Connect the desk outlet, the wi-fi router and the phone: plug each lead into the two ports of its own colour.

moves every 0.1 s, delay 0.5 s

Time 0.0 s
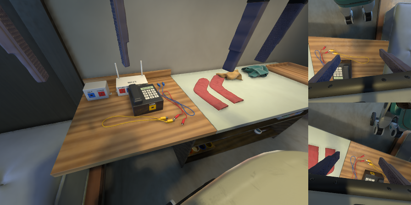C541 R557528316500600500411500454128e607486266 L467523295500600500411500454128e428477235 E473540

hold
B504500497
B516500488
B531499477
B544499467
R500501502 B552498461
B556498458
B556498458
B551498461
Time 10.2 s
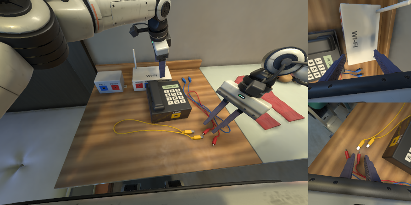C550 R552596295468593482446497584029e630531257 L505578370508595531479471594092e451514292 E496550

R501500501500500499500
hold
hold
R498505499500500500491 L500505500
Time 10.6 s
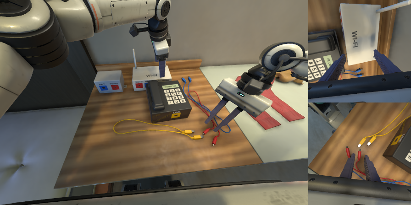C550 R554595296475595483443500582029e629528260 L505578370508595531479471594092e451514292 E496550

R497511498 L500510500
R496517497 L500515500
R495519497 L500517500
R496516497 L500516499
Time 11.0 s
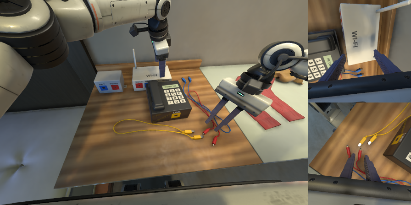C550 R554595297476596483442500582029e628527260 L505578370508595531479471594092e451514292 E496550

R497511498 L500512497
R499506499 L501506494
R500502500501500500480 L502504490
L503504486
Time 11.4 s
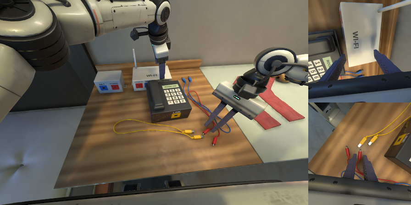C550 R553600296476596483442500582020e628528261 L506582370508595531480471594092e451516292 E496550

L504504482
R500494500 L504503482
R499488499 L505501484
R493482498500503500500e497491503 L505494489
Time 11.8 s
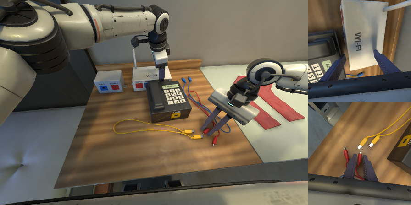C550 R552605295476596483442500582020e628530262 L505586369508594532479470593090e449517293 E496550

R486478497499507498500 L505485494
R473477496500513496500 L503477496
R461480495500519496500 L498472497498501499460
R451486494500523495500e471475534 L489473496500504500460e486483495
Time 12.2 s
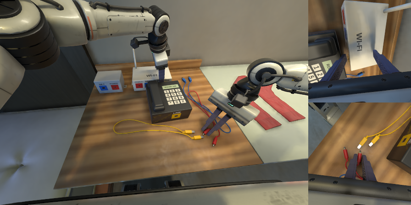C550 R552604295476596483442500582011e628530261 L505586368508593535478468592087e446514292 E496550

R446492493500526495500e461471538 L480475492503508500460e468478494
R445496492501527496500e455473537 L468479487506514499500e445478491
R446498491501526497500e450475533 L459484482508520499500e429483486
R447500492501526498500e444475529 L452490476510525500460e420490477
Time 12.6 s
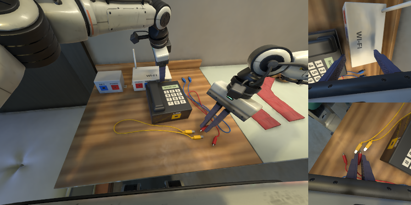C550 R545596294478596486452502588011e625525266 L506581367508594532480470593092e447513292 E496550

R446500494501527498500e438476524 L449495471513528501476e417500469
R446500499502527499500e435480518 L448500466515529502500e418510460
R446500507502528499500e436484512 L448504463517529503500e422519451
R450501517502528500500 L449506461518528504500
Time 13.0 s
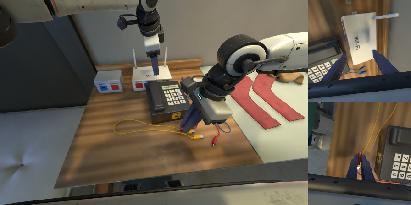C550 R522591291482598494488503599011e607513283 L497570363512593536492465593074e432504289 E496550

R456501528503528500500 L450506459519527505500
R467502540504528501500 L453507461519525506500
R477503548504528502500 L457506465519521506500
R488503555504528503500 L467505474515516505500
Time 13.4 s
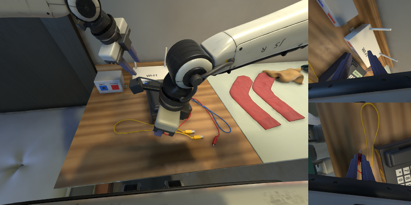C550 R499591289486599503528501596011e580502294 L475567351528585546529447580051e396504275 E496550

R496503559504527503500 L478504483509510503500
R501501561505527503500 L488503491504505502500
R502498561506527504500e489504501 L495502497501502501500
R503496555506524504500
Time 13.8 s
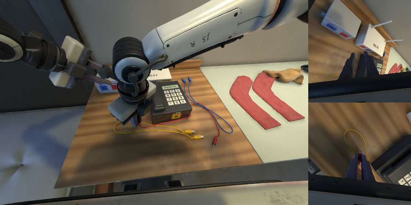C550 R480592301490599512565497576011e557500296 L453569334543571555559431543029e368519247 E496550

R505497547505520504500
R504502536505514503500
R503508520504508502500
R502509510
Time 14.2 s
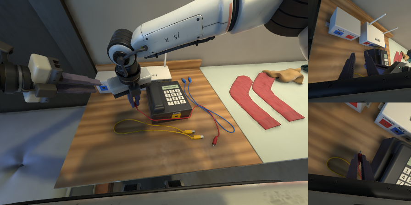C550 R477594325494598520591497542011e550504297 L442570325549564559568429520029e361531228 E496550

R502508504
R501505502500500500500
L500500500
hold
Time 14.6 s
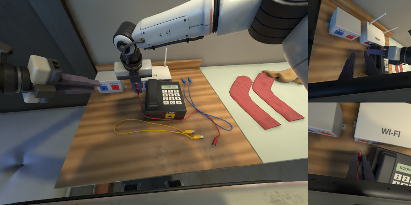C550 R478593344497596527599499513011e547507298 L442570325550564558568429520029e361531228 E496550

hold
R501501504
R500501507
R500500510
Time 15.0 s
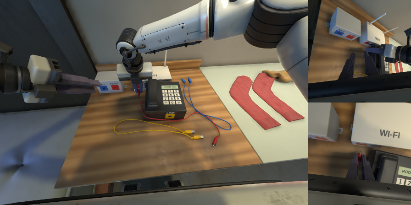C550 R478596346497596529600500510011e546508299 L442570325550564558568429520029e361531228 E496550

R500500511
R500501510
R500501508
R500500508501500500500
R500500509
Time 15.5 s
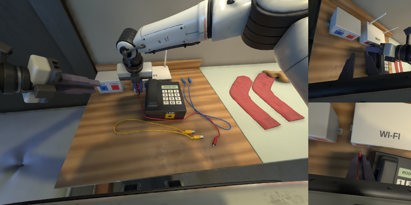C550 R478597348497596529600500510011e546509299 L442570325550564558568429520029e361531228 E496550

R500499511
R500499514503500500500
R499499515
R499499516504500501500
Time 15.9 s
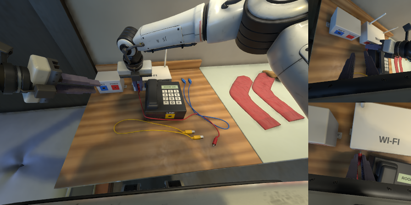C550 R478597351497596528600500510011e544511299 L442570325550564558568429520029e361531228 E496550

hold
hold
R500499509
R500499506503499501500
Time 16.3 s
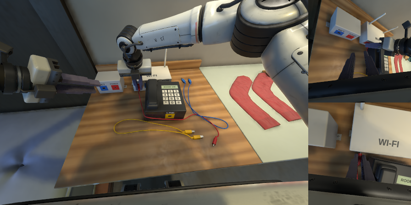C550 R478597353498596527600499509011e543513300 L442570325550564559568429520029e361531228 E496550

R501500502502499501500
R501500500501500501500
R501500499
R501500499500500500510
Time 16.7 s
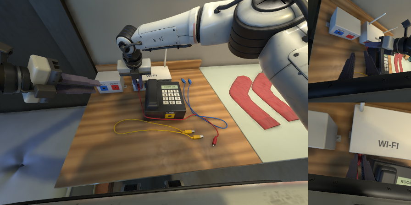C550 R478597354498596528600499509011e542514300 L442570325550564559568429520029e361531228 E496550

hold
hold
hold
R500499499 L501500499
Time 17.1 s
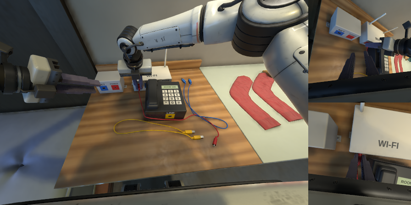C550 R478597354497596529600500509011e544512300 L442570325550564558568429520029e361531228 E496550

R500495498 L505501496500502500500
R500490497 L511501490500504500500
R500481495 L521502482500506500500
R501472492500499500508 L529503475500508500500
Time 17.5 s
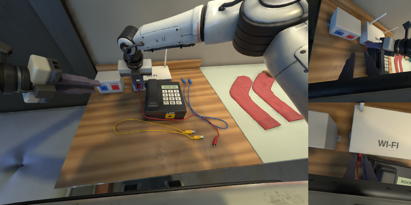C550 R478597354497596529600500509021e544512300 L442570325550564558568429520029e361531228 E496550

R503465490499495499500 L533503472500510500500
R505462488498491497500 L531503473500510500500
R512467484497483495500 L524502479500508500500
R522475478497476494500 L515501487500505499500
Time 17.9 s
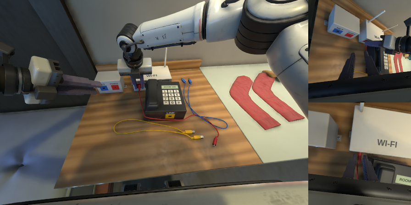C550 R478595353497596529600500509021e544511299 L445571323551564557569429518029e361531227 E496550

R533485471496470493500 L508501494
R541494465495467493500e548490493 L502501498500501500500
R546499462495466493500 L500500500
R548501460495466494500
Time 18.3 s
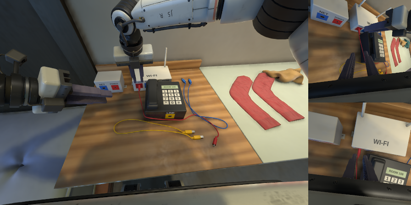C550 R479580348497596528599498516028e548503297 L458572311558564550571430508029e362530229 E496550

R548501460495466495500
R548501460495465495500
R548501460495465495500 L500500500
R548501460495465496500
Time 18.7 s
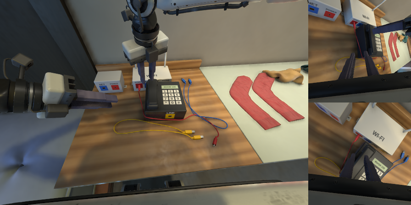C550 R493572336496598522582491557029e565497294 L462572308561564547570429505029e362530230 E496550

R548501459495465497500e548517473
R548501459495465498500e546518468 Le500496500
R548501460495465499500
R547503461495465499500
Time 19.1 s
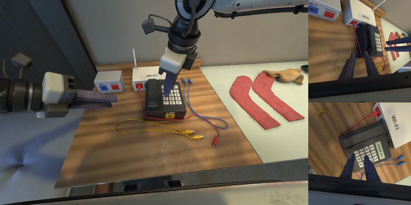C550 R514572319494599513541490591029e590499288 L462572308561564547570429505029e362530230 E496550

R541510465495465500500
R533519471495466501500
R522532480495468501500
R512540488496472502500
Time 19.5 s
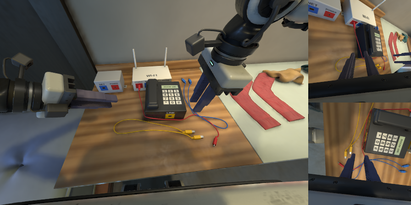C550 R535572301493600505488495599029e611506276 L462572308561564547570429505029e362529230 E496550

R504539494498479502500e502511497
R500533497499487501500e500507502
R499522499500494500500e500506503
R500512499500498500500e500504501
